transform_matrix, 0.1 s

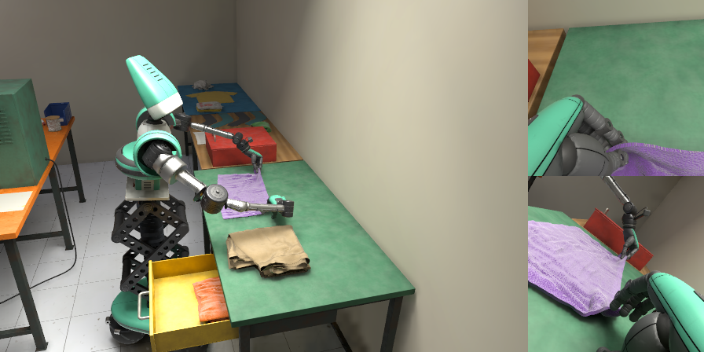R 540 -182 830, -2 50 -87, -2 87 50, 46, tips 15 16 124, 21 77 126, 4 77 125, -12 77 122, -28 79 109. L 587 285 829, 1 -49 -87, -93 -33 18, 0, tips 15 -40 125, 21 -53 126, 2 -50 125, -13 -47 122, -28 -49 109. Base. Camera 72 -1836 1841, 23 87 -43, 97 -25 1
right matrix: -1.000 -0.017 -0.021 0.540 -0.026 0.867 0.498 -0.182 0.010 0.499 -0.867 0.830; gripper: 0.046; thumb: 0.015 0.016 0.124; index: 0.021 0.077 0.126; middle: 0.004 0.077 0.125; ring: -0.012 0.077 0.122; little: -0.028 0.079 0.109
left matrix: 0.378 -0.926 0.007 0.587 -0.806 -0.333 -0.489 0.285 0.455 0.180 -0.872 0.829; gripper: 0.000; thumb: 0.015 -0.040 0.125; index: 0.021 -0.053 0.126; middle: 0.002 -0.050 0.125; ring: -0.013 -0.047 0.122; little: -0.028 -0.049 0.109
base: 0.000 0.000 0.000

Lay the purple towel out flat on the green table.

right matrix: -1.000 -0.018 -0.022 0.540 -0.027 0.866 0.499 -0.185 0.010 0.500 -0.866 0.830; gripper: 0.048; thumb: 0.015 0.014 0.124; index: 0.021 0.077 0.125
left matrix: 0.379 -0.925 0.007 0.587 -0.806 -0.333 -0.489 0.285 0.455 0.180 -0.872 0.829; thumb: 0.020 -0.078 0.104; index: 0.019 -0.028 0.114; middle: 0.005 -0.041 0.120; little: -0.028 -0.050 0.109
